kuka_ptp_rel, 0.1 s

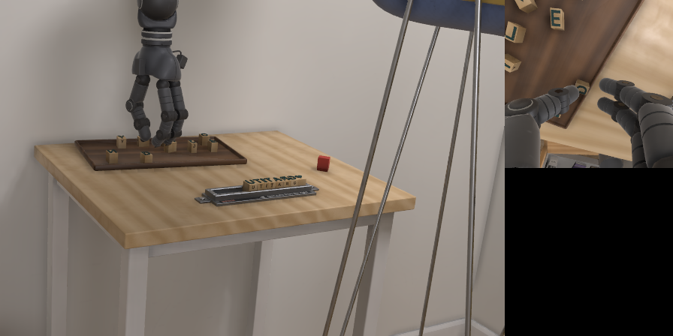R joints 82 35 -117 90 -59 -4 -28, 744 -239 870, -5 2 -100, -99 14 5, 27, tips 0 -26 176, 15 24 178, -15 24 178. Torso joints 935. Base. Camera -190 944 1273, 49 -82 -29, -84 -53 9

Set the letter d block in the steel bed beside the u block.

PTP_REL {A1 -0.07, A2 -0.07, A3 0.00, A4 -0.27, A5 0.05, A6 0.08, A7 -0.17}
GRIP(26.6)
